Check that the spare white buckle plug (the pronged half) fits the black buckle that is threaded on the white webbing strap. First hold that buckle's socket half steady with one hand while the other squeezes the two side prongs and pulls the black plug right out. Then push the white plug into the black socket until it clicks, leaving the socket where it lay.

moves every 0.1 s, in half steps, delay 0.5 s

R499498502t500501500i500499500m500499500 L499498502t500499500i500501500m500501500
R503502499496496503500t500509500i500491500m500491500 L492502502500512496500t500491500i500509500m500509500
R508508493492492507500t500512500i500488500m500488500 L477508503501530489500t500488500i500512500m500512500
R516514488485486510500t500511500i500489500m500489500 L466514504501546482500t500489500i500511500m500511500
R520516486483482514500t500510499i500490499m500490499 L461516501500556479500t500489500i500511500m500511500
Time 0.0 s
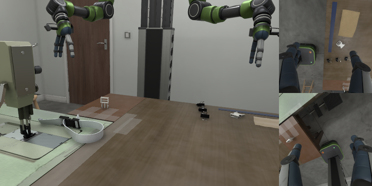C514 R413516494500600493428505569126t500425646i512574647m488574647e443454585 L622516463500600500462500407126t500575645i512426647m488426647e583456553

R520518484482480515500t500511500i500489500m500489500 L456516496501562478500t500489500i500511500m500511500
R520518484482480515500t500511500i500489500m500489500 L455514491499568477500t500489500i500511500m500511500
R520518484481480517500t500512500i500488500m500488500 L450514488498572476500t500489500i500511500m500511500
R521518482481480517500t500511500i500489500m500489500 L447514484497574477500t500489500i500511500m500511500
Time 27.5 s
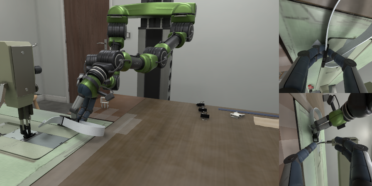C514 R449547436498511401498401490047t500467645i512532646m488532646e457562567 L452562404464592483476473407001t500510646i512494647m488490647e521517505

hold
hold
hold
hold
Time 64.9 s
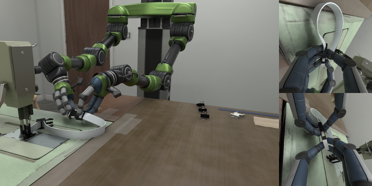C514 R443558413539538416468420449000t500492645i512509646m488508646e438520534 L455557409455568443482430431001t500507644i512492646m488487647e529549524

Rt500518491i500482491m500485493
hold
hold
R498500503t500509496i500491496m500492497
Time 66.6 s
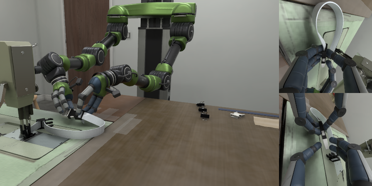C514 R441558413539538416468420449021t500480646i512519646m488518646e438520534 L454557409454568443482430431001t500507644i512492646m488487647e529549524

R482478531 L499506490535502490500
R479474529 L498506492541502489500
R474470526 L498506492541504489500
R470466525 L498506492541504489500
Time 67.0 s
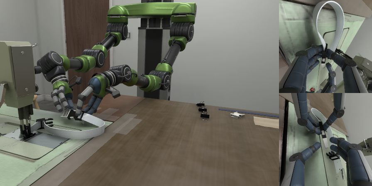C514 R440557415539538416468420449023t500479646i512520646m488519646e437523536 L454558408455569444481431430001t500507644i512492646m488487647e529549524

R469464522 L498506492541504489500
R469464522 L499506490539502488500
R469464522 L500508496528502491500
R470464520 L503510499517500494500
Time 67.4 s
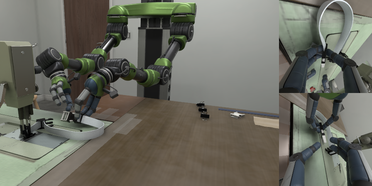C514 R437554420539538416468420449023t500479646i512520646m488519646e436529539 L453560407459582461477449417001t500507644i512492646m488487647e526541517

R480476516 L503510504
R491486508 L503504504503500499500
hold
hold
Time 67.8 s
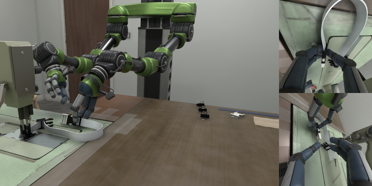C514 R431548424539538416468420449023t500479646i512520646m488519646e433530541 L453562405464592483472472408001t500507644i512492646m488487647e522523507

hold
hold
hold
hold
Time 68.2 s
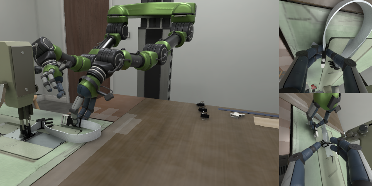C514 R427544426539538416468420449023t500479646i512520646m488519646e431530542 L453563405466593488472478407001t500507644i512492646m488487647e520513503

R500500500
hold
hold
R502498501
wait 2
L503498504
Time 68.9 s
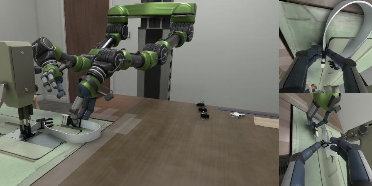C514 R427544426539538416468420449023t500479646i512520646m488519646e431530542 L453563405466593488472478407001t500507644i512492646m488487647e520513503

hold
hold
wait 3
L503498504
hold
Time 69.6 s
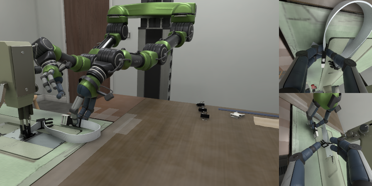C514 R427544426539538416468420449023t500479646i512520646m488519646e431530542 L453563405466593488472478407001t500507644i512492646m488487647e520513503

Lt500482491i500514493m500518492
Lt500490495i500507496m500512495
Lt500504499i500496499m500501498
Lt500513501i500489500m500493499
Lt500514502i500488501m500492500
Lt500512502i500490501m500492501
Lt500505501i500495501m500496501
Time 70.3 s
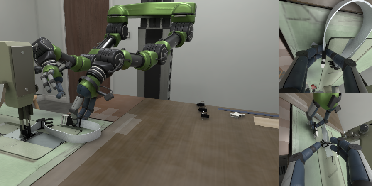C514 R427544426539538416468420449023t500479646i512520646m488519646e431530542 L452563405466593488471478407001t500507644i512492646m488487647e520513503

Lt500501500i500499500m500499500
L504494505t500504500i500495500m500495500
L506484506t500507500i500492500m500493500
L508472507i500493500m500493500
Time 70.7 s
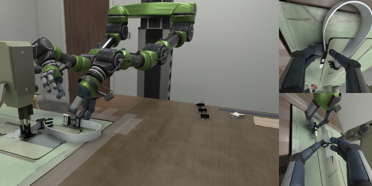C514 R427544426539538416468420449023t500479646i512520646m488519646e431530542 L453563405466593488471478407016t500517645i512484646m488483646e520513503

L509460508
L513452510
L523440515
L535432524
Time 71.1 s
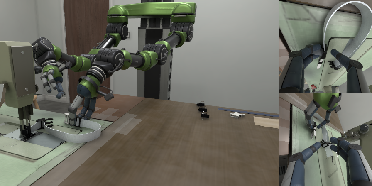C514 R427544426539538416468420449023t500479646i512520646m488519646e431530542 L453563405466593488471478407026t500523646i512479646m488479647e520513503

L546428533
L546432533
L533452523
L516476512
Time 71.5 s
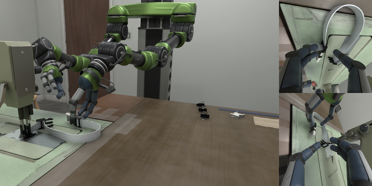C514 R427544426539538416468420449023t500479646i512520646m488519646e431530542 L454556406466593488472477407040t500529646i512472646m488472647e521516504

hold
hold
hold
hold
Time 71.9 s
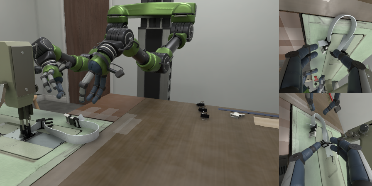C514 R427544426539538416468420449023t500479646i512520646m488519646e431530542 L461544411466593487472477407040t500529646i512472646m488472647e524524506

hold
hold
hold
hold
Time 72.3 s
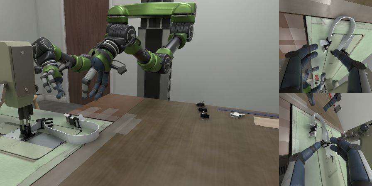C514 R427544426539538416468420449023t500479646i512520646m488519646e431530542 L462542411466593488472477407040t500529646i512472646m488472647e525524506

hold
hold
hold
hold
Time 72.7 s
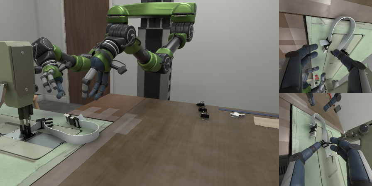C514 R427544426539538416468420449023t500479646i512520646m488519646e431530542 L462542411466593488471478407040t500529646i512472646m488472647e525524506

hold
hold
hold
hold
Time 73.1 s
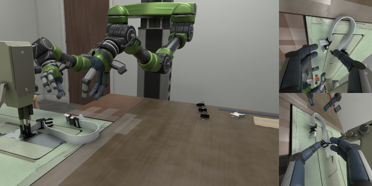C514 R427544426539538416468420449023t500479646i512520646m488519646e431530542 L462542411466593488471478407040t500529646i512472646m488472647e525524506

done
